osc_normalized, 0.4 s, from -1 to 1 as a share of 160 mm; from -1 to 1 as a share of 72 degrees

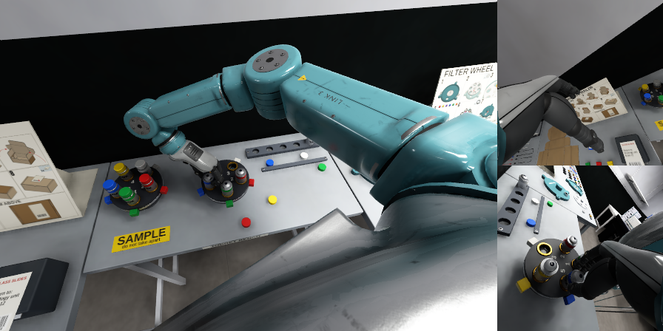R 422 -96 119, 1 0 -100, -81 -59 0, 24, tips 15 26 124, 24 65 125, 6 65 125. L 446 351 528, 0 0 -100, -100 0 0, 96, tips 15 12 123, 21 -106 124, 4 -106 125. Base. Head -31 54. Camera 104 -38 589, 51 -31 -81, -52 -85 0

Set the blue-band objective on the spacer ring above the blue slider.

[-0.001, 0.003, 0.000, 0.002, -0.006, -0.622, 0.80, 0.000, 0.000, 0.000, 0.000, 0.000, 0.000, 0.000, 0.000, 0.000, 0.000, 0.000, 0.000, 0.000, 0.000, 0.000, -1.00, 0.000, 0.000, 0.000, 0.000, 0.000, 0.000, 0.000, 0.000, 0.000, 0.000, 0.000, 0.000, 0.000, 0.000]
